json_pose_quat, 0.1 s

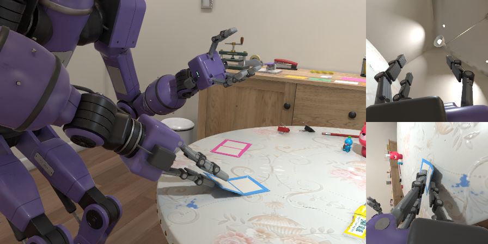R 608 -102 784, 51 70 -50, -29 -40 -87, 13. L 537 193 992, 81 -36 46, -50 0 87, 96. Camera 876 -670 1061, -48 83 -27, 86 51 3
{"right": {"position": [0.608, -0.102, 0.784], "rotation": [0.478, -0.823, 0.267, -0.155], "gripper": 0.013}, "left": {"position": [0.537, 0.193, 0.992], "rotation": [0.666, 0.461, 0.235, 0.537], "gripper": 0.096}}

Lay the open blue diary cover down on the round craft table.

{}
